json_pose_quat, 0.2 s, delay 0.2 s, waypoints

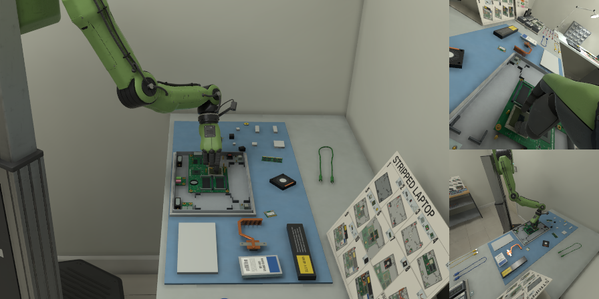R 317 -465 35, 5 -6 -100, -84 -55 -1, 10, tips 15 29 124, 15 65 125, 7 43 69, -10 41 62. Base. Camera -1008 -1256 978, 75 43 -49, 52 -86 4
{"arm": {"position": [0.317, -0.465, 0.035], "rotation": [0.015, 0.879, -0.474, 0.035], "gripper": 0.010, "thumb": [0.015, 0.029, 0.124], "index": [0.015, 0.065, 0.125], "middle": [0.007, 0.043, 0.069], "ring": [-0.010, 0.041, 0.062]}, "base": [0.000, 0.000, 0.000]}

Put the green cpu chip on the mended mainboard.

{"arm": {"position": [0.318, -0.464, 0.036], "gripper": 0.013, "thumb": [0.015, 0.028, 0.124], "index": [0.015, 0.066, 0.125], "middle": [0.007, 0.043, 0.073], "ring": [-0.010, 0.040, 0.066]}, "base": [0.000, 0.000, -0.001]}
